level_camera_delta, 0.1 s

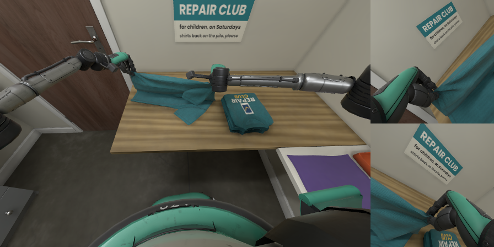R 139 367 516, 10 91 41, 21 -42 88, 0, tips 12 35 125, 22 48 125, 7 52 127, -12 47 122, -28 49 110. L -267 364 596, 19 91 37, -41 42 -81, 0, tips 17 -35 125, 22 -51 126, 4 -50 126, -13 -47 121, -27 -49 110. Base. Head -9 49. Camera 530, 1 81 59, 100 -1 0

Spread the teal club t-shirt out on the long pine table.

R498514487504500499501t506533485i497483492m498488493r500500500l500500500 L498514489504500498499t502468486i498520490m501508495r500500500l500500500 B500500500
